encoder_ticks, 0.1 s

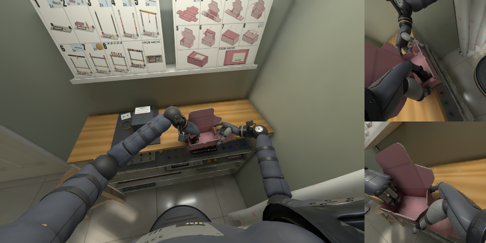R joints 5 23 13 88 83 -76 -4, 495 -250 850, -13 84 -52, 99 15 0, 96, tips 15 -13 123, 24 105 124, 6 106 125, -10 40 66, -21 39 59. L joints 48 5 -60 85 55 -78 -23, 470 -104 857, -1 14 -99, -9 99 14, 19, tips 15 -32 123, 23 -64 124, 6 -68 124, -10 -41 62, -21 -40 56. Torso joints 713. Base. Head -9 49. Camera 127 -13 1421, 65 -10 -75, -15 -99 0
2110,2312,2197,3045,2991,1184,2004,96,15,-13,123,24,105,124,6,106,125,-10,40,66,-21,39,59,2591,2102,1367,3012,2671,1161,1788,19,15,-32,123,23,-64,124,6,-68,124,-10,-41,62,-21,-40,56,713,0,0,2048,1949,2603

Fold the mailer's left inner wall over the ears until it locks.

2110,2311,2196,3046,2991,1186,2002,88,15,-9,124,24,105,125,6,107,125,-10,40,66,-21,39,59,2592,2101,1366,3008,2672,1160,1786,1,16,-45,119,22,-61,123,6,-65,123,-10,-41,62,-21,-40,56,712,0,0,2048,1950,2602
